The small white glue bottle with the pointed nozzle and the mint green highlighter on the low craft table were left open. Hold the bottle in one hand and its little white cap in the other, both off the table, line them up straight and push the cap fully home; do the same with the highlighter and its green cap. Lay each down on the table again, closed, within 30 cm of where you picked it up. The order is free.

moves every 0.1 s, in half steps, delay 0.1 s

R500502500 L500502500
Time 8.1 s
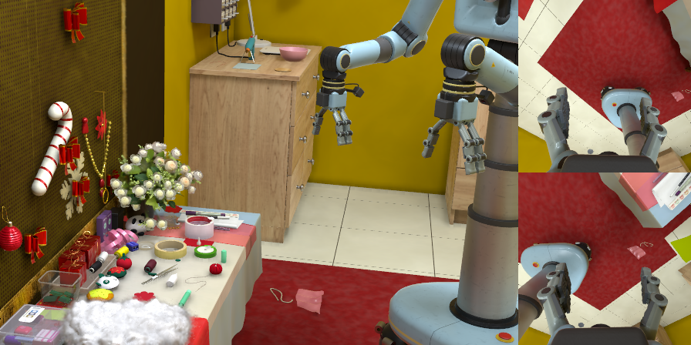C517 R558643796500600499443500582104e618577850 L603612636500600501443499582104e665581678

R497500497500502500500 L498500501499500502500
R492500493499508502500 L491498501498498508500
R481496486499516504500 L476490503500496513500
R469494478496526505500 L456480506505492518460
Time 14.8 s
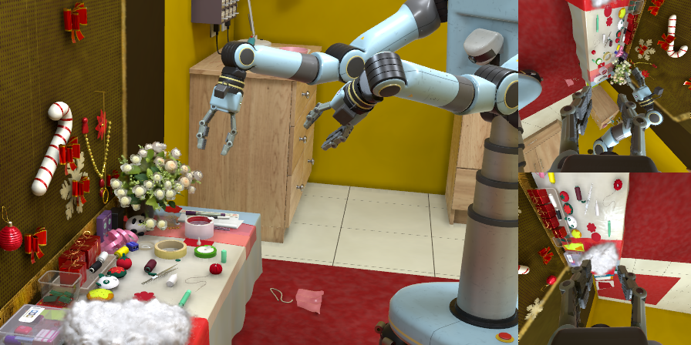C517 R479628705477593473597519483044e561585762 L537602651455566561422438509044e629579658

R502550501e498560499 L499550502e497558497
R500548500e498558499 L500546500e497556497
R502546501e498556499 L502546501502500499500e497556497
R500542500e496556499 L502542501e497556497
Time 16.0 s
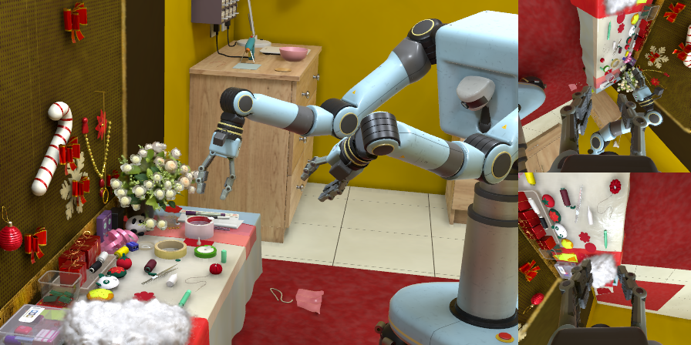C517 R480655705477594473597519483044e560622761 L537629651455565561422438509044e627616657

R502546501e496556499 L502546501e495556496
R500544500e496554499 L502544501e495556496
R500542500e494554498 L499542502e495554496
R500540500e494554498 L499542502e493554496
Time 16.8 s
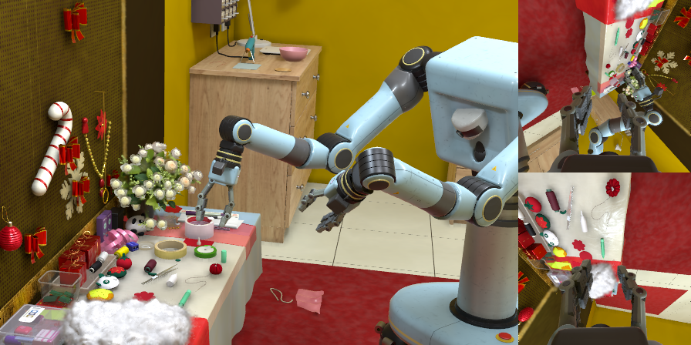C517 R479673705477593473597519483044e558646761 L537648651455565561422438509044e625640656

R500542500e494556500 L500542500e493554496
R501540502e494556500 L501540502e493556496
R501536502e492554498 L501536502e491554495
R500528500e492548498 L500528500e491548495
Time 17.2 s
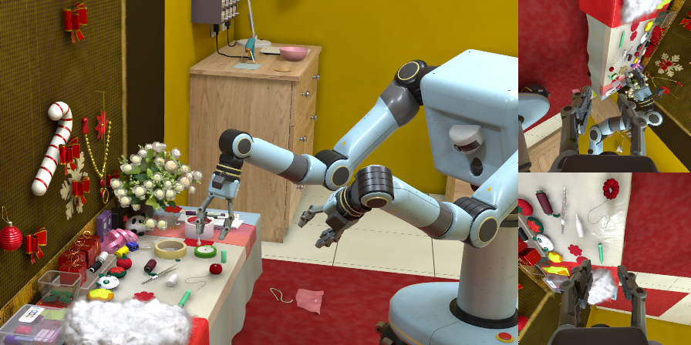C517 R480682705477593473597519483044e557657761 L537657651455565561422438509044e624652655

R500522500e494536498 L500522500e493534496
R498514499498500501500e496520499 L500514500499500502500e497520497
Re498508499 Le498508499
R502504501
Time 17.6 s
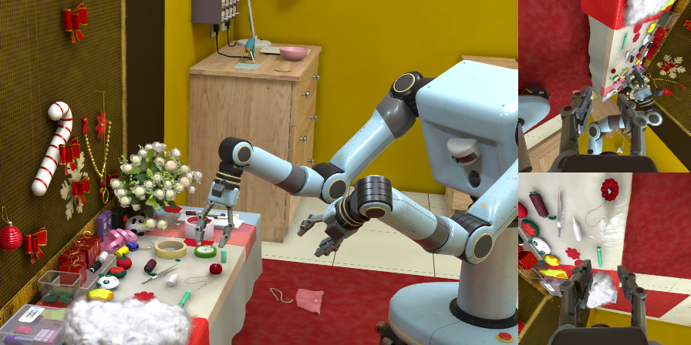C517 R479686705476593473597519483044e555665761 L537661651455565561422438509044e623660655

L502504501
hold
hold
hold
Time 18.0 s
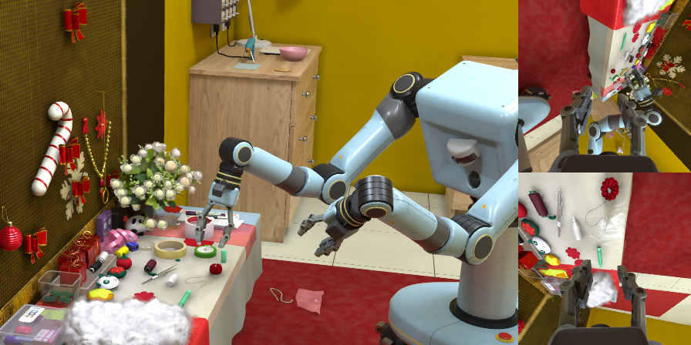C517 R479686705476593472596520482044e556666761 L537661651455565561422438509044e623660655

R500508500 L500508500
R500526500e499520498 L500526500e496520499
R502546501502500499500e497542497 L500544500501500498500e494544498
R502558501e495558496 L499556502e492558498
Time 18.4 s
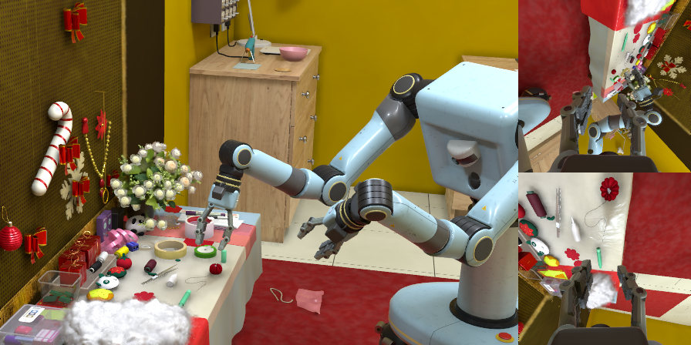C517 R480690705476593473597519482044e556667761 L537664651455565561422438509044e623661655

R500544500e492556498 L499546502e493556496
R500530500e490550499 L502530501e491550495
R498512499498500501500e492530498 L502514501499500502500e493528496
R498498499 L500500500
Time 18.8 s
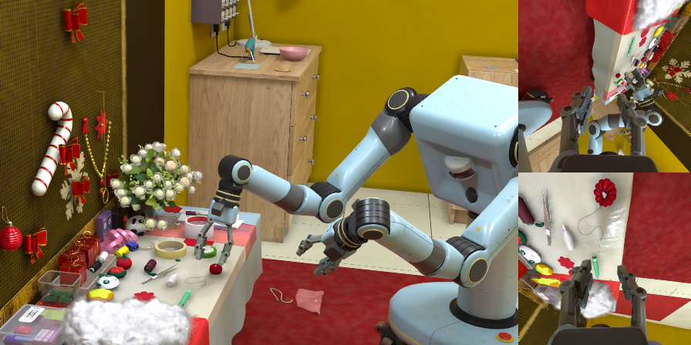C517 R480698705477594473597519483044e554679760 L537672651455565561422438509044e621674654

hold
hold
hold
R496508493 L489504496501502498500
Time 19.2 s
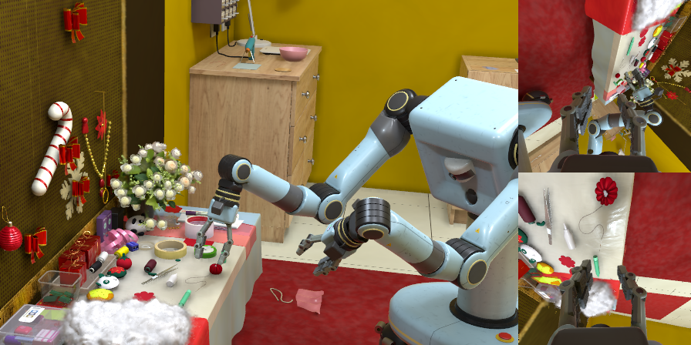C517 R479697705476593472596519482044e554680760 L537672651455565561422438509044e621674654

R487512481 L473506492501504496500
R473522465502500499500 L449510482502508494500
R464528453 L434512476500510492500
R459532448502500499500 L436512476499510491500
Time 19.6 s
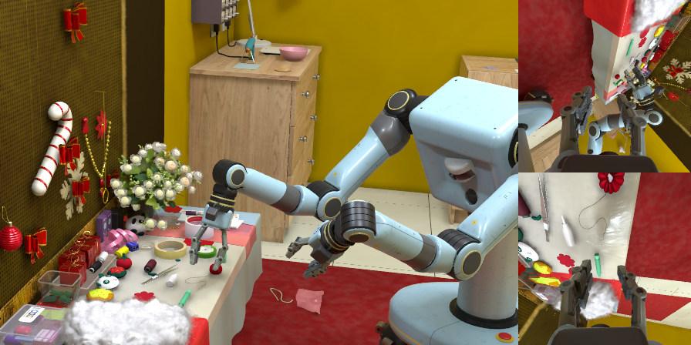C517 R475700700477594473597519483044e553677757 L530673649460566564421440512044e617668652

R463530451 L451510483499508491500
R473520465 L472506489
R486510479
R494504492
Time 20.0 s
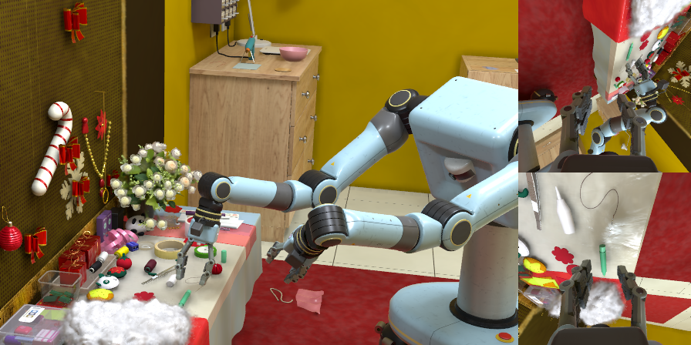C517 R469705691478594474597518483044e548667749 L521675646467568566418444516044e608649647

L498502499
hold
L500502500
hold
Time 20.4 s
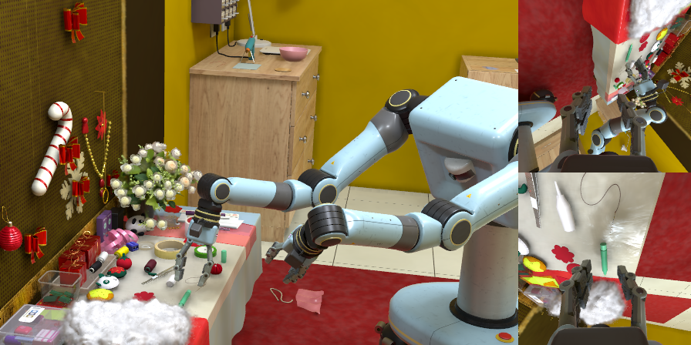C517 R468706691477594474597518483044e548666749 L520675646466568565419444516044e608649648

hold
L502502501
hold
hold
hold
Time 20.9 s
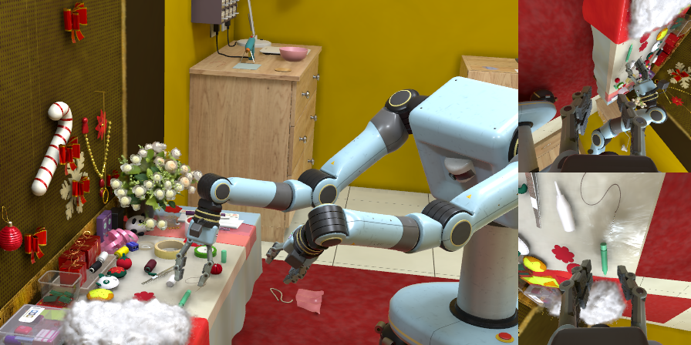C517 R468706691477594474597519483044e548666749 L521675646466568565419444516044e608650648

R499506496502500501481
R497514491
R492522485
R491530483
R491532481
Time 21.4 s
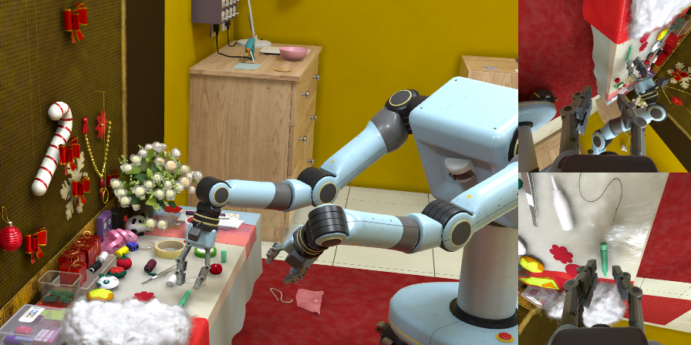C517 R468707689477594475597519483027e547664747 L521675645466568565418444516044e608650648

R493532483
R493526488
R494520492
R495512494
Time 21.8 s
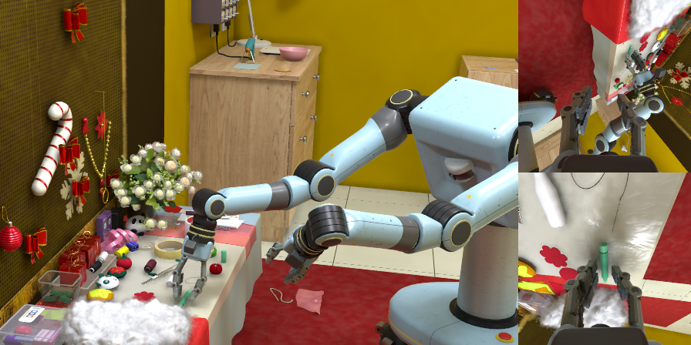C517 R466715686478594475597519483025e545658744 L521675646466568565418444516044e608650648

R499508498
hold
hold
R500506500500498500475
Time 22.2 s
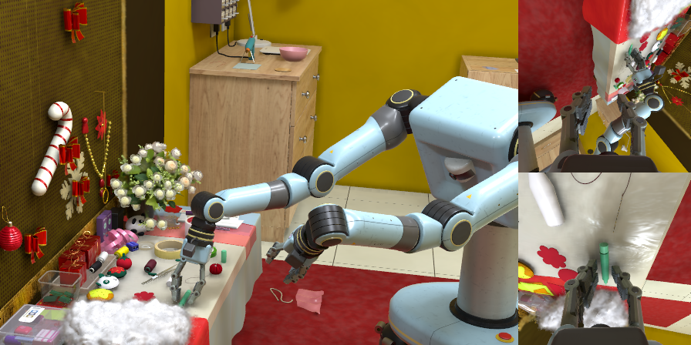C517 R465715685477594475597519483025e544656744 L521675646466568565419444516044e608650648

L500502500
R500506500
hold
hold
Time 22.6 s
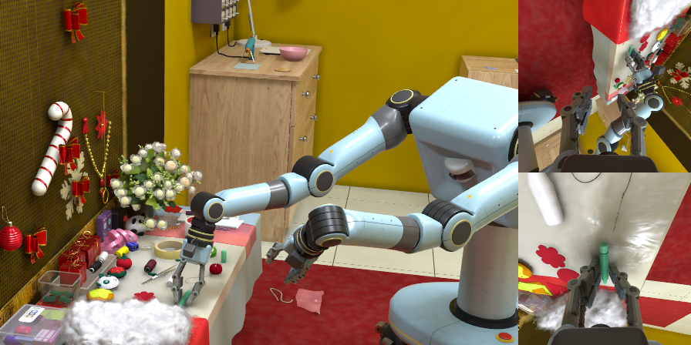C517 R465716685478594475597519484015e544655743 L521675645466568565418444516044e608650648

hold
hold
hold
R499494502
R501478502 L500500500
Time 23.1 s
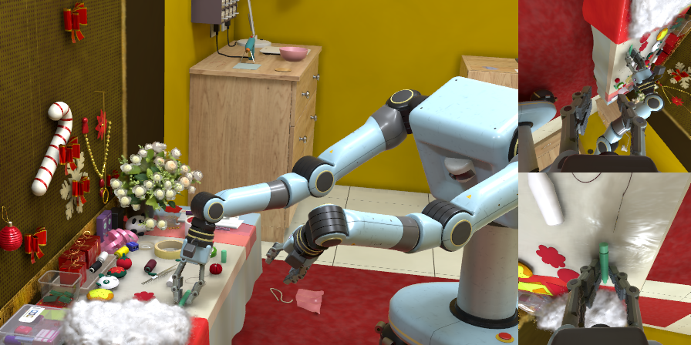C517 R465716685477594475597519484014e544655743 L521675646466568565418444516044e608650648

R503452503 L500500500499500498500
R505432504
R507428504500496500500
R508434502502490501500
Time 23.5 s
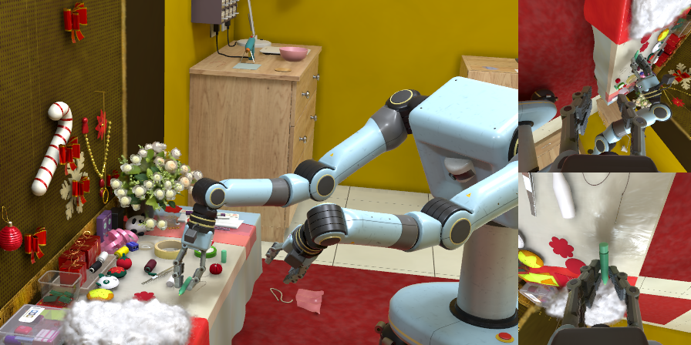C517 R466705686477594475597519484014e545658744 L520675645467569565418445516044e608649648

R511452499504480501500 L500500500
R514470494506472502500
R515486492506466502500
R516492490505462504500
